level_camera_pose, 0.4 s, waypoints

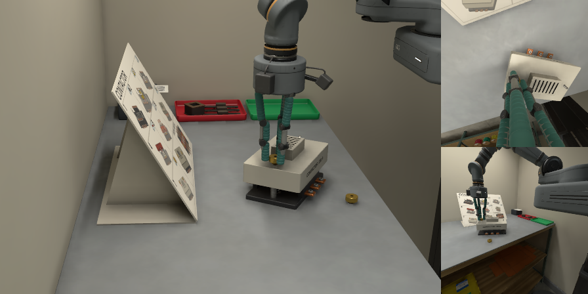R 117 473 1193, 0 100 0, -48 0 87, 23. Base. Camera 1427, 0 36 93, 100 -1 0
R529618548500600500452500587023 B500500500

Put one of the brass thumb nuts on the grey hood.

R530618548501600500544500590016
